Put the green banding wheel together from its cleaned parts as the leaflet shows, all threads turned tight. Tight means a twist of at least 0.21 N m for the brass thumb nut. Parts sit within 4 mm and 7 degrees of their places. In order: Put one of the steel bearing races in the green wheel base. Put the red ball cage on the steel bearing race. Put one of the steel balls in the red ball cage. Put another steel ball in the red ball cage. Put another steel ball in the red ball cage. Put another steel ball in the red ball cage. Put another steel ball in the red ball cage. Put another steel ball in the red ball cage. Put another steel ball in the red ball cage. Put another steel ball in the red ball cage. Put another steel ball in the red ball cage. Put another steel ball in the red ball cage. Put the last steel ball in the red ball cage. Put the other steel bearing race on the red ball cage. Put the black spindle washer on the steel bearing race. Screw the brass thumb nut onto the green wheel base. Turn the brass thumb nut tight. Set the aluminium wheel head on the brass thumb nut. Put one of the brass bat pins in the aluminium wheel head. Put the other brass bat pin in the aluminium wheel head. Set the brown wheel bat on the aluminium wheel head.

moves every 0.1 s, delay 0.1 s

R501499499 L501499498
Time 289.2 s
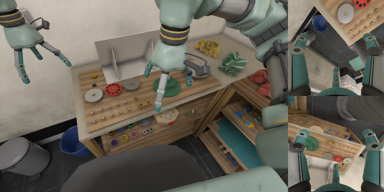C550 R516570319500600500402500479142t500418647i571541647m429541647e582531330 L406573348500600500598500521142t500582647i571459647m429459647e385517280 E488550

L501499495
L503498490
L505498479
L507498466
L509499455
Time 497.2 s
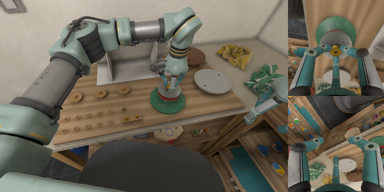C550 R583577295500600500434500575072t500457646i538522646m462522646e638545263 L528596345499600500428500569025t500520646i517489647m482490647e459542332 E508550

L498500500500572500500
L498499500500572500500
L498500500500571500500
L498499500501571500500
L498500500501571500500
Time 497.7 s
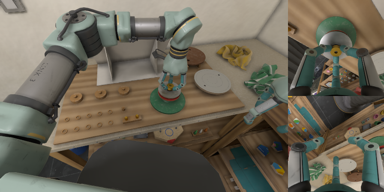C550 R583577295500600500434500575072t500457646i538522646m462522646e638545263 L528597345499600500524500597025t500520646i517489646m482490647e459537331 E508550

L498499500501571500500
L498500500500571500500
L498499500500572500500e502495499
L498500500500572500500
L498500500500572500500
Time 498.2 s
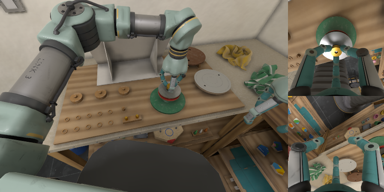C550 R583577295500600500434500575072t500457646i538522646m462522646e638545263 L528597345500600501596500528025t500521646i517489646m482490647e459532330 E508550

L498500500501571500500
L498500500501571500500
L499499500501571500500i489510493m516506493
L499500500500572500500
L499500500500572501500
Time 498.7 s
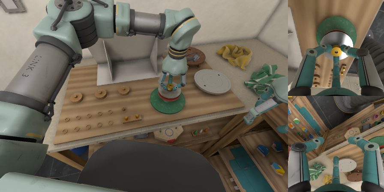C550 R583577295500600500434500575072t500457646i538522646m462522646e638545263 L527597346501600501565500424025t500521647i518490646m483491647e459528329 E508550

L499500500500572500500
L499499499500571500500
L499499499500569500500
L499500499500558500500
L499500499501544500500i486509493m513506493
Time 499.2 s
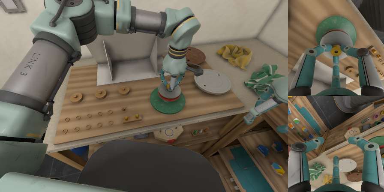C550 R583577295500600500434500575072t500457646i538522646m462522646e638545263 L527597346501600500479500402025t500521647i519491646m484490646e459526329 E508550

L499499499500525500500
L499499499500512500500
hold
hold
hold
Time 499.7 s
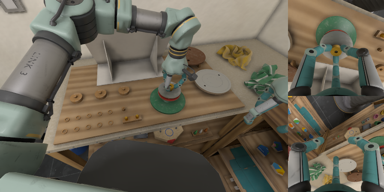C550 R583577295500600500434500575072t500457646i538522646m462522646e638545263 L528597346500600499450500413025t500521647i519490646m484490646e460525328 E508550

L499500499501498500500t500494498i493505497m507503497
L498500499501494500500t500501500i499500500m501500500
L498500499501485500500t500502500i501499500m499499500
L498500499500473500500t500503500i502499500m498499500e500508502
L499501499500455500500t500503500i502499500m497499500
L499500499500440499500
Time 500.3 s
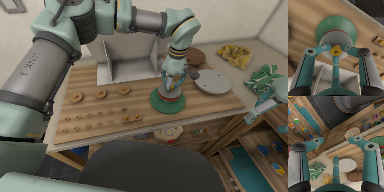C550 R583577295500600500434500575072t500457646i538522646m462522646e638545263 L527597346500600500468500405031t500524647i521489647m482489646e460526328 E508550

L499499499500430499500i501499500m497499500
L499498498500426499500
L499498498500426500500i500499500
L499498498500425500500
L499499499500426500500
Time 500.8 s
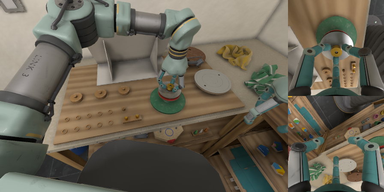C550 R583577295500600500434500575072t500457646i538522646m462522646e638545263 L528597345500600501572500430035t500526647i522488647m479488647e459529329 E508550

L499499499500425500500
L498499499500426500500e501510502
L498499499501425500500
L498499499501425500500
L499499499501425500500
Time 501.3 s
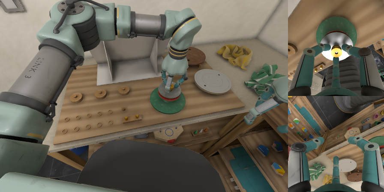C551 R583577295500600500434500575072t500457646i538522646m462522646e638545263 L527597346500600501598500521035t500526647i522488647m478488647e459531330 E508550

L499499499500426499500e502514503
L499498499500426499500
L499499499500426499500
L499499499500425500500
L499499499500425500500
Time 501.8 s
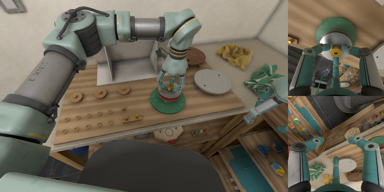C551 R583577295500600500434500575072t500457646i538522646m462522646e638545263 L528597346500600501527500596035t500526647i522488647m478488647e459536331 E508550

L499499499500425500500
L499498499500426500500e501516501
L498499499500426500500
L498499499500425500500
L499499499500425500500
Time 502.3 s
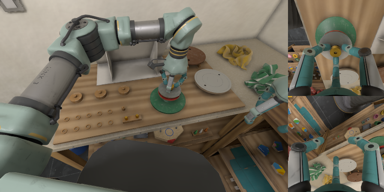C551 R583576295500600500434500575072t500457646i538522646m462522646e638545263 L527596345499600500427500568035t500526647i522488647m478488647e459541332 E508550

L499498499500425500500
L499499499500428500500
L499499499500440500500
L499499499500456500500e503513500
L499499499500475500500
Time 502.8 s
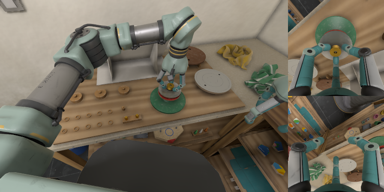C551 R583576295500600500434500575072t500457646i538522646m462522646e638545263 L528596345500600499405500469035t500526647i522488647m478488647e459548332 E508550

hold
hold
hold
L499498498501502500500t500495500i496502500m504502500
L499498498501506500500t500494500i495502500
L499498499500515500500t500494500i495503500m504502500
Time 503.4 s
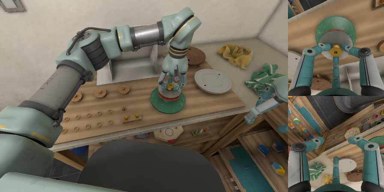C551 R583576295500600500434500575072t500457646i538522646m462522646e638545263 L528597345500600500408500460031t500523647i521489647m480488647e459549332 E508550

L499499499500527500500i499500499m504503500
L499499499500545500500t500498499i497502498m502501499
L499499499500560500500t500494497i492506496m507503497
L499499499500570500500t500491496i488508495m510505495
L499499498500573500500i489508495
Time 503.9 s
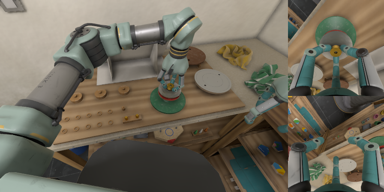C550 R583576295500600500434500575072t500457646i538522646m462522646e638545263 L528597345499600500400499504027t500521647i518488647m482490647e459546332 E508550

L499498498500574500500
L499498498500575500500
L499498498500575500500t500491496m511505495e502489499
L499498498500575500500t500490495i489509494m512505494
L498498498500574500500t500489495i487509493m514506493
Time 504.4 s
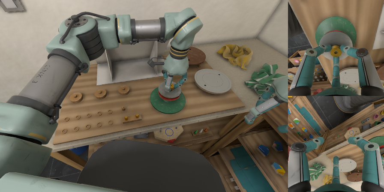C551 R583576295500600500434500575072t500457646i538522646m462522646e638545263 L528597345499600500457499590025t500521647i518489647m482490646e459539331 E508550

L498498498500574500500t500488495i487510493
L498498498500574500500
L498498498500575500500
L497498498500575500500
L497498498500575500500
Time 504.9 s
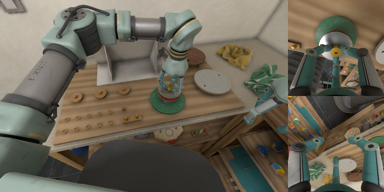C551 R583577295500600500434500575072t500457646i538522646m462522646e638545263 L528598345500600501560500580025t500521646i518490647m483490646e459535330 E508550

L497498499500574500500
L498498499500574500500e503496499
L498498499500575500500
L498498499500575500500
L498498499500575500500
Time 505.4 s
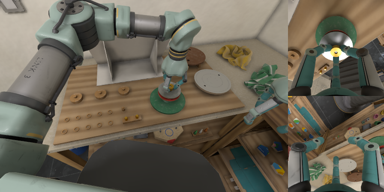C551 R583577295500600500434500575072t500457646i538522646m462522646e638545263 L527598345500600501599500484025t500521647i518490647m483490646e458531330 E508550

L498498499500574500500
L498498499500574500500
L498498499500575500500
L498498499500575500500t500490496i488508494m511506495
L499498499501572500500t500489495i486509493m512507494
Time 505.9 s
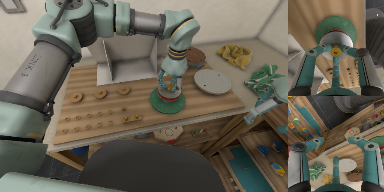C551 R583577295500600500434500575072t500457646i538522646m462522646e638545263 L527598345501600500532500405025t500520646i518490647m483490646e459528329 E508550

L499498499500560500500t500488495
L499498499500545500500
L498498499500526500500t500492497i490507495m509505496
hold
hold
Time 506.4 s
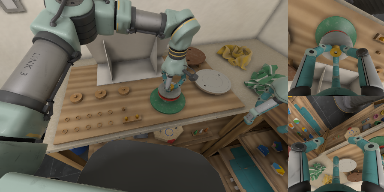C551 R583577295500600500434500575072t500457646i538522646m462522646e638545263 L527598345501600500451500413025t500520647i518489647m483490646e459526328 E508550

Li489508495
Lt500490496i488509494m511506495
Lt500492497i490507495m509505496
L499498499500498500500t500497499i497502499m503502499
L499498499500494500500t500501500i501500500m499500500
L499498499500485500500t500502500i502499500m498499500
L499499499500473500500t500503500i503498500m497498500
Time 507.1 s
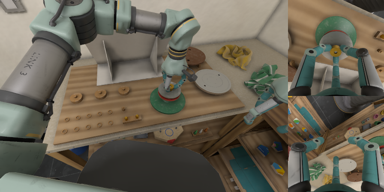C551 R583577295500600500434500575072t500457646i538522646m462522646e638545263 L527597345501600500452500412027t500521647i519489647m482489647e459526328 E508550

L499499499500455500500t500503500
L499499498500440500500e500508502
L499499498500431500500m499500500
L498499498500427500500m499500500
L498499499501426500500
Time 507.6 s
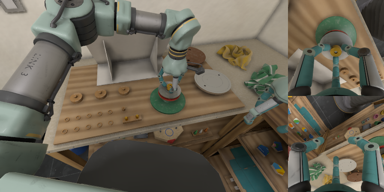C550 R583577295500600500434500575072t500457646i538522646m462522646e638545263 L528597345501600500515500401034t500525647i522487647m479488647e459527329 E508550

L499498499501426500500i500500499
L499498498501426500500
L499499499500426499500
L499499499500425499500e500513503
L499499499500425499500
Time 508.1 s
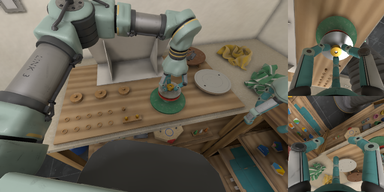C550 R583577295500600500434500575072t500457646i538522646m462522646e638545263 L527597345500600501594501467034t500525647i522487646m479488647e459529329 E508550

L499499499500425500500
L499499499500426500500
L499499499500426500500
L499498499500426500500
L499499499501426500500
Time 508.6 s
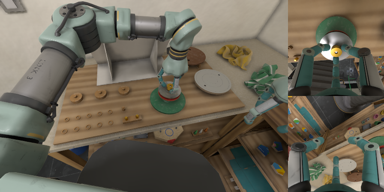C551 R583577295500600500434500575072t500457646i538522646m462522646e638545263 L528597345499600501565500576034t500525647i522487646m479488647e459534330 E508550

L499499499500426500500
L499499499501426500500e502516502
L499498499500425500500
L498499499500425500500
L498499499500426500500
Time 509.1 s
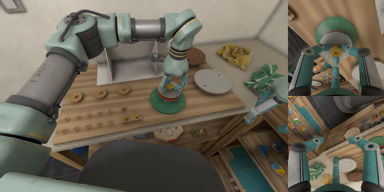C551 R583577295500600500434500575072t500457646i538522646m462522646e638545263 L528597345499600500463499593034t500525647i522487646m479488647e459540331 E508550

L498499499500426500500
L499498499501426500500
L499499499501426500500
L499499499501428500500
L499499499500440499500
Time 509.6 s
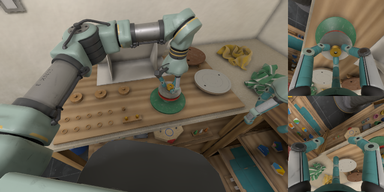C551 R583577295500600500434500575072t500457646i538522646m462522646e638545263 L528597345499600500401499511034t500525647i522487646m479488647e459546332 E508550

L499498499500456499500
L498499499500475499500
hold
hold
hold
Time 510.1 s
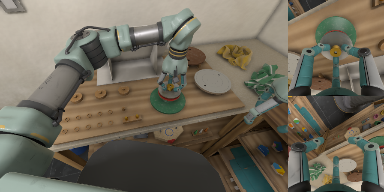C551 R583577295500600500434500575072t500457646i538522646m462522646e638545263 L527597345500600500408500461034t500525647i522487646m479488647e459549332 E508550

L499499499500500500500
Lt500495500i497502500m504502500
L499499499500502500500t500494500i496502500m504503500
L499498499500506500500t500494500i496502500m504503500
L499498499500515500500t500499500i499501501m501500500e504501500
L499499499500527500500t500495498i496503498m506503497
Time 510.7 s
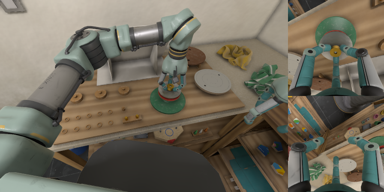C551 R583577295500600500434500575072t500457646i538522646m462522646e638545263 L527597345500600499407500464028t500521648i520488647m481489647e459548332 E508550

L499499499500545500500t500491496i490507495m512506495
L499499499500560500500t500488494i486509492m515508492
L499498499500570500500i488508494
L499498499500574500500i488508494
L499498499500575500500m514507493
